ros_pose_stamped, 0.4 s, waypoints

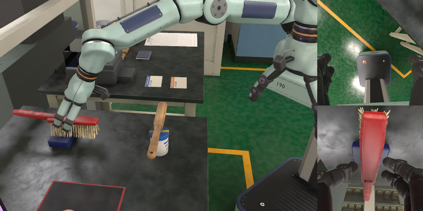R 879 -482 890, 33 -34 -88, 70 71 -1, 50, tips 0 -37 176, 15 35 178, -15 35 178. L 531 32 1046, 0 0 -100, 0 -100 0, 152, tips 0 92 177, 15 -91 178, -15 -91 178. Camera 1115 310 1442, -50 -67 -55, -79 61 -1
right_pose: {position: {x: 0.8795, y: -0.4822, z: 0.8899}, orientation: {x: 0.368, y: 0.897, z: -0.096, w: 0.225}}
right_gripper: {position: 0.0495}
right_thumb: {thumb_x: 0.0000, thumb_y: -0.0367, thumb_z: 0.1763}
right_index: {index_x: 0.0152, index_y: 0.0352, index_z: 0.1783}
right_middle: {middle_x: -0.0152, middle_y: 0.0354, middle_z: 0.1784}
left_pose: {position: {x: 0.5312, y: 0.0321, z: 1.0458}, orientation: {x: -1.000, y: 0.000, z: 0.000, w: 0.000}}
left_gripper: {position: 0.1523}
left_thumb: {thumb_x: 0.0000, thumb_y: 0.0921, thumb_z: 0.1765}
left_index: {index_x: 0.0152, index_y: -0.0906, index_z: 0.1780}
left_middle: {middle_x: -0.0152, middle_y: -0.0906, middle_z: 0.1780}

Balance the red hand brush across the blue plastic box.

right_pose: {position: {x: 0.8796, y: -0.4820, z: 0.9149}, orientation: {x: 0.370, y: 0.897, z: -0.095, w: 0.222}}
right_gripper: {position: 0.0497}
right_thumb: {thumb_x: 0.0000, thumb_y: -0.0371, thumb_z: 0.1766}
right_index: {index_x: 0.0152, index_y: 0.0350, index_z: 0.1782}
right_middle: {middle_x: -0.0152, middle_y: 0.0356, middle_z: 0.1783}
left_pose: {position: {x: 0.5310, y: 0.0322, z: 1.0459}, orientation: {x: -1.000, y: 0.000, z: 0.000, w: 0.000}}
